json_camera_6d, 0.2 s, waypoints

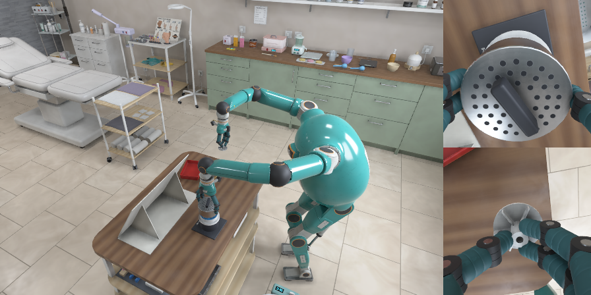R 7 -20 1682, 0 82 58, 57 -48 67, 4, tips 0 -12 145, 12 10 146, -12 8 146. L -60 266 1335, 1 81 58, 68 42 -60, 86, tips 0 52 146, 12 -51 147, -12 -52 147. Base. Camera 1929, -1 -82 -58
{"right": {"position": [0.007, -0.020, 1.682], "rotation": [-0.825, -0.326, 0.462, 0.566, -0.477, 0.672], "gripper": 0.004, "thumb": [0.000, -0.012, 0.145], "index": [0.012, 0.010, 0.146], "middle": [-0.012, 0.008, 0.146]}, "left": {"position": [-0.060, 0.266, 1.335], "rotation": [0.734, -0.403, 0.546, 0.679, 0.420, -0.603], "gripper": 0.086, "thumb": [0.000, 0.052, 0.146], "index": [0.012, -0.051, 0.147], "middle": [-0.012, -0.052, 0.147]}, "base": [0.000, 0.000, 0.000]}

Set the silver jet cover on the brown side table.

{"right": {"position": [0.007, -0.020, 1.682], "rotation": [-0.825, -0.326, 0.462, 0.566, -0.477, 0.672], "gripper": 0.000, "thumb": [0.000, 0.000, 0.140], "index": [0.012, 0.000, 0.142], "middle": [-0.012, 0.001, 0.143]}, "left": {"position": [-0.039, 0.235, 1.343], "rotation": [0.846, -0.320, 0.427, 0.534, 0.485, -0.693], "gripper": 0.071, "thumb": [0.000, 0.029, 0.144], "index": [0.012, -0.033, 0.146], "middle": [-0.012, -0.031, 0.146]}, "base": [0.000, 0.000, 0.000]}
